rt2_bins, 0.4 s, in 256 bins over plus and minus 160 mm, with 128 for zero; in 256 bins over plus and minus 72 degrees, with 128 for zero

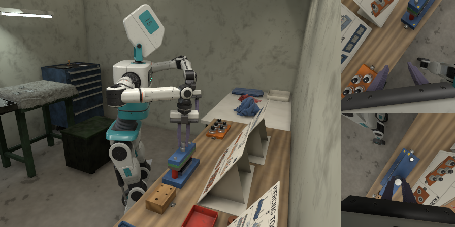R 351 -487 163, 0 0 -100, 100 2 0, 24. L 410 -131 172, 7 -20 -98, -94 -33 0, 68. Base. Camera 304 -1550 687, -1 94 -33, 100 2 2

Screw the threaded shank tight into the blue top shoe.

0 128 128 128 128 128 40 255 128 128 128 128 128 128 120 128 128 128
